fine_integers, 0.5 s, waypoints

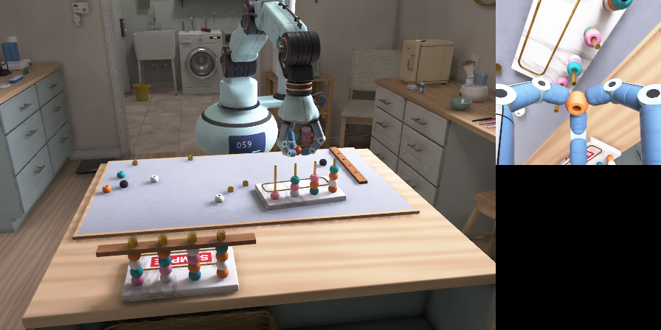R 668 -50 142, 1 0 -100, 100 -6 1, 18, tips 0 -19 132, 14 8 132, -14 8 132. Base. Camera 1562 -448 516, -88 27 -38, 30 95 -1
66842,-5030,14182,22828,21519,113,1836,0,-1882,13240,1436,793,13232,-1413,815,13226,0,0,0

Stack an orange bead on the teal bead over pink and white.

66546,-5133,12450,22821,21509,135,344,0,-1629,13134,1110,543,13034,-1081,643,13059,3,18,0
